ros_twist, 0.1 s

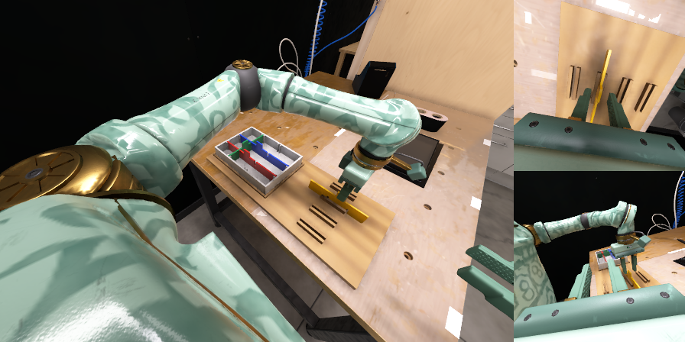R 378 -101 227, 11 99 1, 99 -11 -1, 30. L 495 79 87, -1 0 -100, -100 -1 1, 31. Base. Head 46 48. Camera 138 56 468, 47 48 -74, 72 -70 0

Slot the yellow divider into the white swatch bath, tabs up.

right_twist: {linear: {x: 0.000, y: 0.000, z: 0.000}, angular: {x: 0.00, y: 0.00, z: 0.00}}
right_gripper: {position: 0.030}
left_twist: {linear: {x: -0.001, y: 0.004, z: -0.101}, angular: {x: 0.02, y: 0.01, z: 0.01}}
left_gripper: {position: 0.025}
cmd_vel: {linear: {x: 0.000, y: 0.000}, angular: {z: 0.00}}
head: {pan: 0.00, tilt: 0.00}
